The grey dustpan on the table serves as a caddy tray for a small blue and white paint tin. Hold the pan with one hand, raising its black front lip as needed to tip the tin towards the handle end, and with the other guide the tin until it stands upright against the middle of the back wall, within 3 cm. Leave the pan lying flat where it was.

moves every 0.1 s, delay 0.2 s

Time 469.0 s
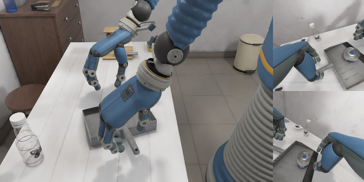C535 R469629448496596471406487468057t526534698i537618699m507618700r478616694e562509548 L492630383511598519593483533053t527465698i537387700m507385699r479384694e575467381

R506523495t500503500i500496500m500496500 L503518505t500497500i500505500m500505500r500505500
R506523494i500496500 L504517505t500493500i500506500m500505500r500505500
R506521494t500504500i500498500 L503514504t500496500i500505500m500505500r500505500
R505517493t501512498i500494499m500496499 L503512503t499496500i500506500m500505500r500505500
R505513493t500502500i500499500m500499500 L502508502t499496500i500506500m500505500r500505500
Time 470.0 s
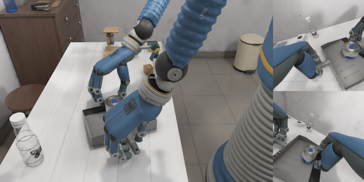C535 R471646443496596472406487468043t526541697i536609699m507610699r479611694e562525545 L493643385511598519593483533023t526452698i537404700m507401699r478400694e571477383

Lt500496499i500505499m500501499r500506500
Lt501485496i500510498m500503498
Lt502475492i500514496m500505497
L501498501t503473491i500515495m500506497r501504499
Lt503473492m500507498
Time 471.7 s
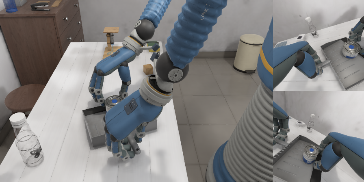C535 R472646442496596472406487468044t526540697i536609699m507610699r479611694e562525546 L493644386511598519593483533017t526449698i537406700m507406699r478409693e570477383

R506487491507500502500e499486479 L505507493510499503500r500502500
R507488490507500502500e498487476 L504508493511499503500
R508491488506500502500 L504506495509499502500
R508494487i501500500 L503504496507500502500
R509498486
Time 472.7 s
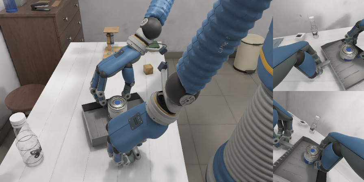C535 R475641435492598482407486466044t526540697i537610699m507610699r478611694e562519536 L494646384505594534594484530017t527449698i537406700m507406699r478410694e575484355

R511503478t500504500m500498500r500498500
R511502479t500499501i500500501e502511480
R510501481t500497501e502513483
R509501483t500496500i501502500m500502500r500502500e502513484
R507500487t500498500i500499500m500499500r500497500e502509485
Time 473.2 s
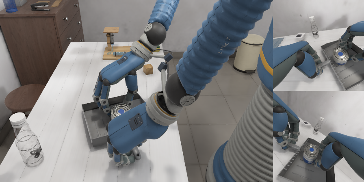C535 R479643424492598482407486465033t527548697i536605699m507607699r478605694e562521529 L494646383505594534594484530017t527449698i537406700m507406699r478410694e575484354

R506501490t500496501i500502500m500502500r500506500
R506501493
R504499496t500500501i500499500m500499500r500497500
R503499498
Ri500498500
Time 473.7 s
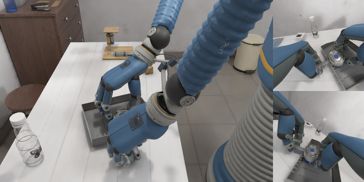C535 R482644418492598482407486465040t526542698i537608700m507608699r478608694e562523525 L494646383505594534594484530017t527449698i537406700m507406699r478410694e575484354

hold
hold
R503500501498500500500 L502499502499500499500
R502501502497500499500 L501497504497500498500
R502502504495500498500 L500495506493500497500
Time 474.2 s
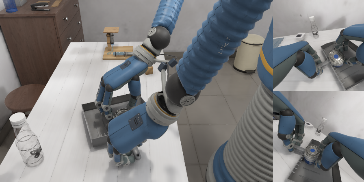C535 R482644418492598482407486465039t525542698i537608700m507606699r478601694e563523524 L494646383505594534594484530017t527449698i537406700m507406699r478410694e575484354

R501503506494500498500t502501500 L500493508491500496500
R501504506493500498500 L500493509490500496500
R501503505493500498500 L499493509490500496500
R501502504494500498500 L500494507492500497500
R501500502 L500495506494500497500t500480494i499512496m500504498r500503499
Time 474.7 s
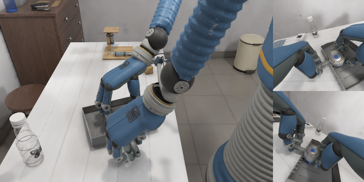C535 R482646419495597476407486466039t525542698i537608700m507606699r478601694e562525528 L494645384508596525593484532017t527449698i537406700m507406699r478410694e572479369

R501498503 Lt500493499i500504499m500502500r500501500
R500496505499500500500i500499500 Lt500501500i500499500m500499500r500499500
R499493509t500501500 Lt500502500i500498500m500498500r500498500
R497490514t500499500i500501500m500501500r500501500 Lt501503500i500496500m500496500r500496500
R495485519t500497500i500503500m500503500r500503500 L501495501t501503500i500496500m500496500r500496500
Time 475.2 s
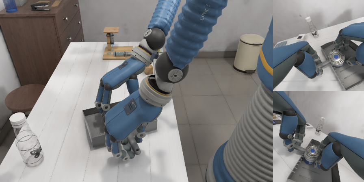C535 R481646420497596472407487466039t526542699i537608700m507606699r478601694e562528532 L493644385511598519593483533020t526451698i537405700m507405700r478409694e571477383

R495480521t500490500i500510500m500511500r500513500 L501491500t500511500i500486500m500487500r501487499
R495473521t501483500i500517500m500518501r500519500e499480509 L500483498t500517500i500481500m500480500r501481499
R495467521t501480500i500519500m500519501r500526500e499473508 L499475496t500519500i500480500m500479500r500475500
R497463519500500499500m500514500r501516500 L497465494t500512500i500486500m500486500r499481500
R497462518r500510500 L497459493m500493500
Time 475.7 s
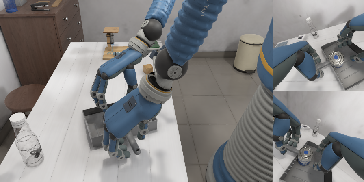C535 R478640426496596471407486467058t526533699i537617700m507617699r478613694e562522538 L493642385512598519593483533044t526461698i537391700m507392700r479396693e571475383

R499461515r500503500 L496455492500500500500r500496500
R499461514 L496453492
R499465512 L496455493
R500471510t500501500 L496458494
R501479507e502481491 L498468495
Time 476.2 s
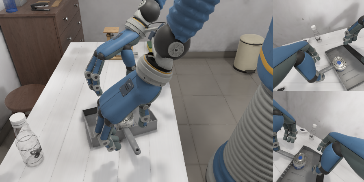C535 R476622433496595470407486467086t526519699i537630700m507631699r478631694e562508544 L491624382511598519593483533070t526473698i537378700m507377700r478376694e577464381

R502485505 L498477497
L500487498
L500493500
hold
R503499501
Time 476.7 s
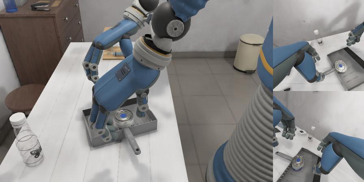C535 R475615435496596471407486467085t526519698i537630700m507631699r478631694e563499544 L490613380511598519593483533070t526473698i537378700m507377700r478376694e582456380

hold
hold
hold
hold
hold
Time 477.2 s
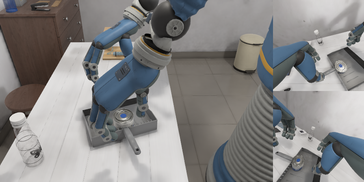C535 R475615435497596471407487467085t526519698i537630700m507631699r478631694e563499544 L490613380511598519593483533070t526473698i537378700m507377700r478376694e582456379

hold
hold
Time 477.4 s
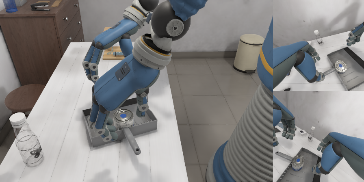C535 R475615435497596471407487467085t526519698i537630700m507631699r478631694e563499544 L490613380511598519593483533070t526473698i537378700m507377700r478376694e582456379

hold
hold
hold
hold
hold
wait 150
done
